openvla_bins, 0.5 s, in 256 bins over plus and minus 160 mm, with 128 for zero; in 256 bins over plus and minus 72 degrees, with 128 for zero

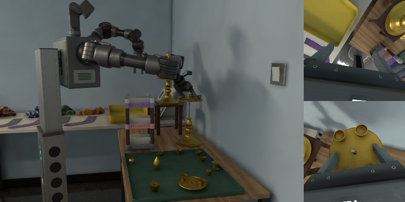R 236 -25 1638, 51 69 51, 61 13 -78, 100. L -105 -222 2017, 0 99 16, 51 14 -85, 110. Base. Camera 545, 0 -99 -16

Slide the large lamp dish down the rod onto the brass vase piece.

128 188 138 128 128 128 238 128 128 128 128 128 128 255 128 128 128
